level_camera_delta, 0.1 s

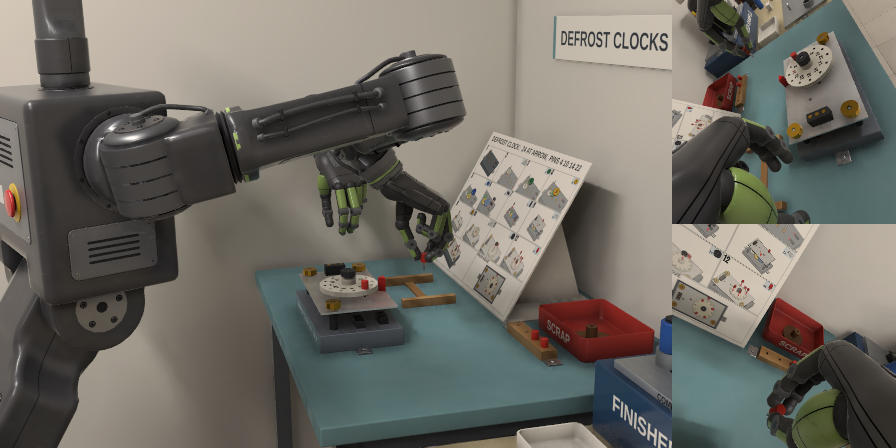R 128 368 1281, 2 100 2, 100 -2 1, 3, tips 15 37 123, 23 54 125, 6 55 125, -11 43 56, -22 42 51. L -8 383 1552, 1 100 1, -49 0 87, 47, tips 15 -16 124, 23 -78 126, 6 -78 125, -10 -41 66, -22 -39 60. Base. Camera 514, -1 24 97, 100 3 0

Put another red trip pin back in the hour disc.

R447501508500512501497t501511496i498493497m499495498r500500500l500500500 L500500500500500500501t500500500i500500500m500500500r500500500l500500500 B500500500
